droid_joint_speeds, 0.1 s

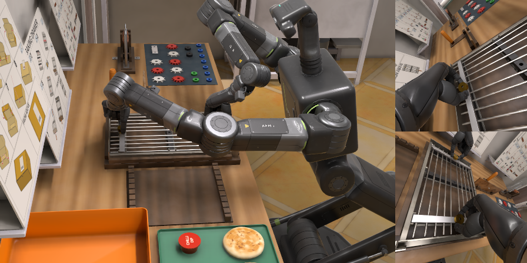R joints 138 7 -96 125 93 -98 140, 370 1 883, 0 0 -100, 90 -43 0, 11, tips 14 28 124, 16 64 126, 7 44 65, -10 41 58, -21 40 53. L joints 107 8 -72 42 106 -79 -49, 670 6 884, 1 0 -100, -13 99 0, 11, tips 17 -29 124, 15 -66 125, 7 -43 65, -10 -41 58, -21 -40 52. Torso joints 130. Base. Camera 639 1454 1803, -12 -83 -54, -99 11 5

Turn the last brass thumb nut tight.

[0.00, 0.00, 0.00, 0.00, 0.00, 0.00, 0.00, 0.86, -0.004, -0.015, 0.001, 0.000, 0.000, 0.000, 0.000, 0.000, 0.000, 0.000, 0.000, 0.000, 0.000, 0.000, 0.000, 0.00, 0.00, 0.00, 0.00, 0.00, 0.00, 0.00, 0.87, 0.000, 0.000, 0.000, -0.001, -0.015, 0.000, 0.000, 0.000, 0.000, 0.000, 0.000, 0.000, 0.000, 0.000, 0.000, 0.000, 0.000, 0.000, 0.00]
